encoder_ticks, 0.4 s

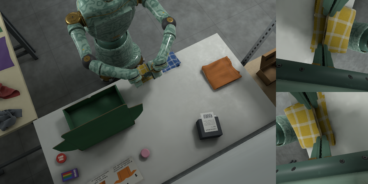R joints 108 11 -83 57 143 -118 -1, 623 -43 830, -24 20 -95, 97 -1 -25, 2. L joints 109 11 -85 58 145 -117 -3, 621 46 832, -25 -20 -95, -97 1 25, 2. Torso joints 137. Base. Camera 1217 -276 2210, -35 13 -93, 46 89 -5
3278,2170,1102,2697,3675,709,2038,2,3291,2178,1076,2702,3699,721,2019,2,137,0,0,2048

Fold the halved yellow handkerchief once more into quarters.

3272,2162,1104,2677,3668,710,2025,0,3285,2173,1077,2692,3691,724,2011,0,137,0,0,2048
